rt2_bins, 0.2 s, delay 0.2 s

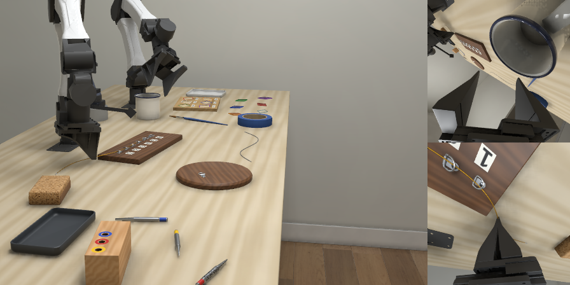R 196 -474 19, -6 -5 -100, 61 -79 0, 0. L 215 37 109, 33 -73 -60, 52 67 -52, 75. Camera 753 -1812 432, -18 95 -26, 98 19 1

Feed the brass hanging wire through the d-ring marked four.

0 128 129 128 128 128 129 255 128 128 128 128 128 128 0
